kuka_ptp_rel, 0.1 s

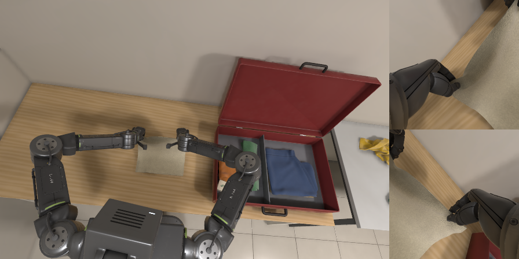R joints 94 34 -117 102 47 -51 81, 562 -94 951, 0 0 -100, 98 18 0, 0, tips 13 32 105, 19 43 106, 2 41 106, -11 38 103, -23 40 92. L joints 88 36 -115 102 42 -51 80, 554 107 924, 0 0 -100, -98 18 0, 0, tips 16 -39 102, 13 -51 105, 3 -48 105, -11 -44 102, -23 -45 92. Torso joints 787. Base. Camera 112 -88 1965, 45 -7 -89, 7 -99 12

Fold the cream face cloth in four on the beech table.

R: PTP_REL {A1 -0.86, A2 -0.78, A3 0.01, A4 -2.13, A5 0.12, A6 1.05, A7 -0.70}
R: GRIP(0.4)
L: PTP_REL {A1 -0.68, A2 -0.79, A3 -0.04, A4 -2.09, A5 0.19, A6 1.11, A7 -0.62}
